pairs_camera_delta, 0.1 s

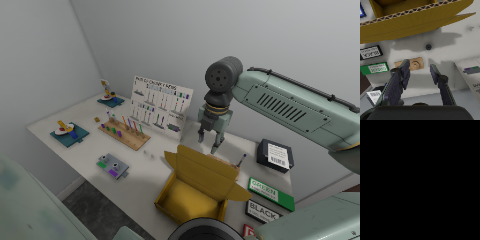R 103 82 437, 0 77 64, -75 -42 51, 48. Base. Camera 1345, 0 -77 -64

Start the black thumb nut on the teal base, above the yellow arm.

position x=-16 y=+36 z=+40 rotation rx=+0.0 ry=-3.8 rz=-3.2 | base forward=+0 left=+0 turn_left=+0.0
